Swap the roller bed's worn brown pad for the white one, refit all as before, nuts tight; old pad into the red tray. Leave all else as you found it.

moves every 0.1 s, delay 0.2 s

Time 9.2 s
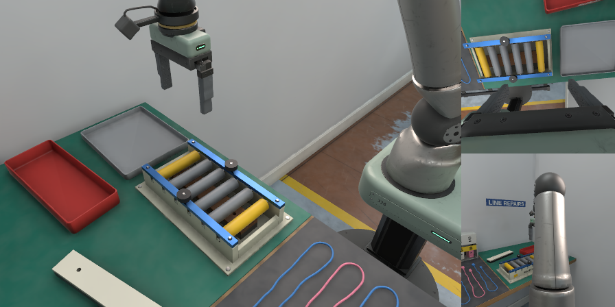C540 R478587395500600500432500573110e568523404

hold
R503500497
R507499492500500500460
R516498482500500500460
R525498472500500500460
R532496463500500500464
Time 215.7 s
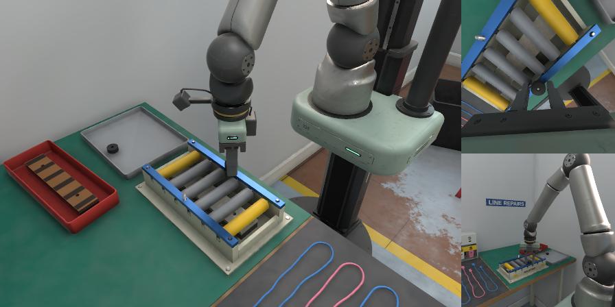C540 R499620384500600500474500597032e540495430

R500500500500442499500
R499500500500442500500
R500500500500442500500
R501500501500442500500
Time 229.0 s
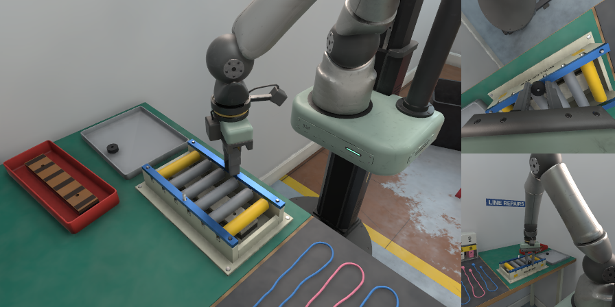C540 R499621384500600500529500404031e565502400

hold
R501498500
R501491500e508499501
R500486500500499500500e512499501
R499486501500497500500e509499502
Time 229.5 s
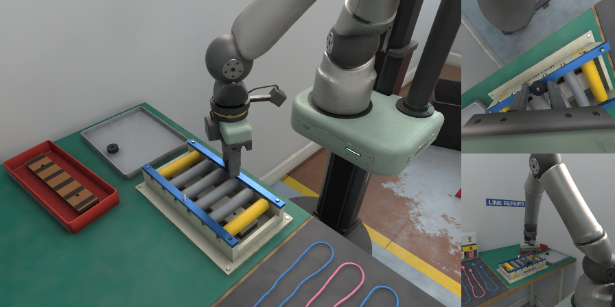C540 R499620384500600500528500404034e567502400

R493489503500491500500e503500500
R482494507500475500500e488499501
R472499511500460500500
R466500515500451500500
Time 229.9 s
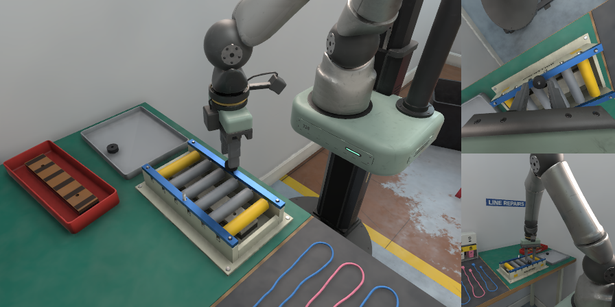C540 R497614385500600500540500408034e567502401

R463500516500446500500
R462502516500444500500
R462504516500444500500
R462506516500444500500
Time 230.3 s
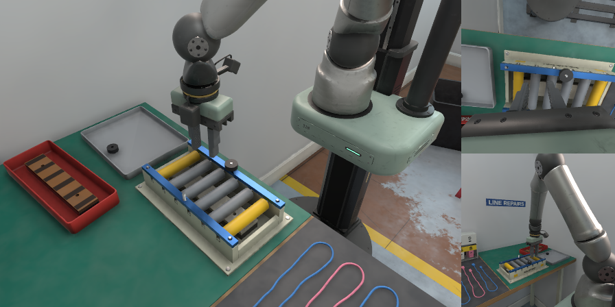C540 R482615392500600500592500462034e551501406

R462507516500444500500
R462509516500444500500
R462511516500444500500
R462512516500444500500
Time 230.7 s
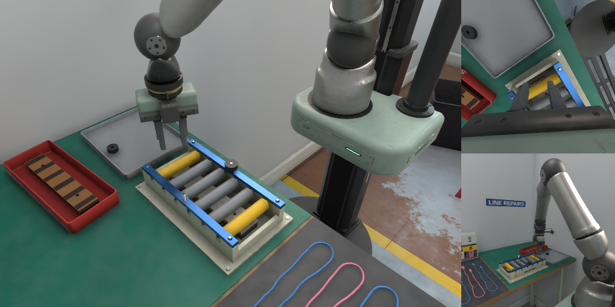C540 R465617399500600501589500546034e534505410

R462512516499444500500
R462511516499444500500
R462509516500444500500
R462507516500444500500
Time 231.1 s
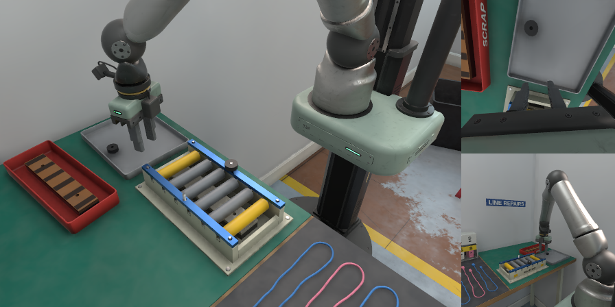C540 R448623407500600500523500597034e518511418

R465506515500448500500
R472504512500459500500e480513513
R482501508500472500500e488509508
R492500503500487501500
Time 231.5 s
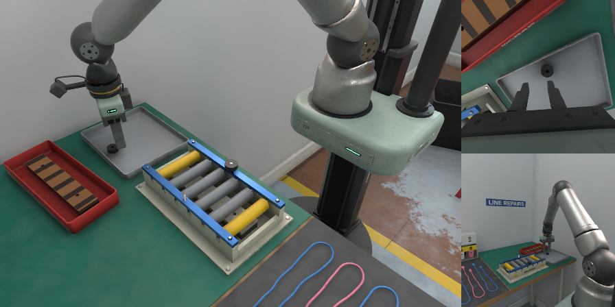C540 R432626414501600500446500584034e505518426

R498500501500497501500
hold
hold
R500510500
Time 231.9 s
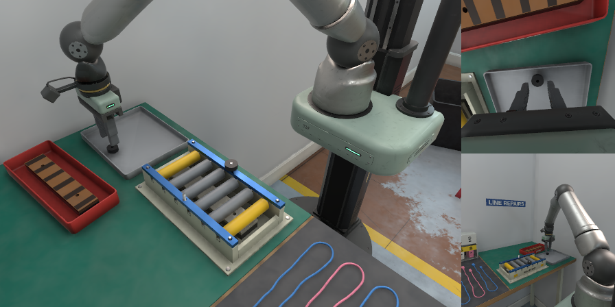C540 R429626415500600500431500573034e504519427

R500519500
R500520500
R501514500
R500508499
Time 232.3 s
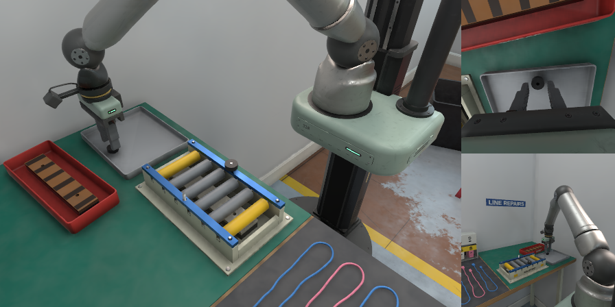C540 R429631415500600501431500573034e502521426

R500503499500500500466
R500500500
hold
hold
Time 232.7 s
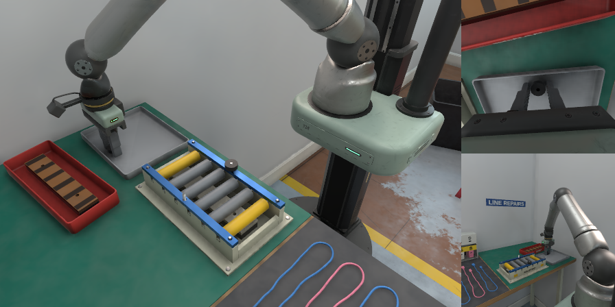C540 R429634415500600500431500573024e501522426

R500499500
R500495500500499500500
R502490498500496500500
R509481491500482500500
R517473483500467499500
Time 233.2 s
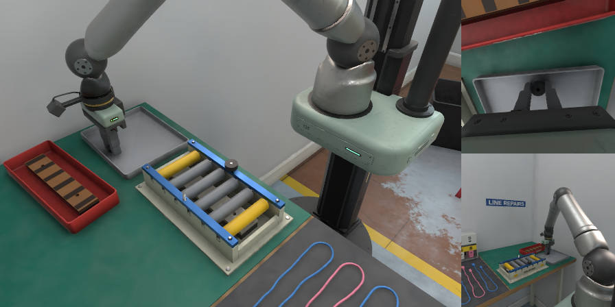C540 R429633415500600500430499572024e502521426

R522467477500455499500
R525467474500447500500
R527473473500445500500
R527482473500444499500
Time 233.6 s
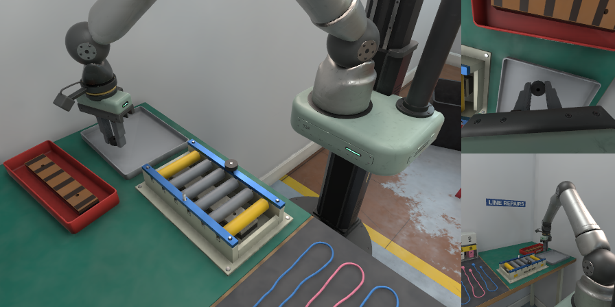C540 R437620407500600500403500524024e511512430

R526491472500444499500
R527497472500445500500
R527500473500445500500
R527501473500444499500
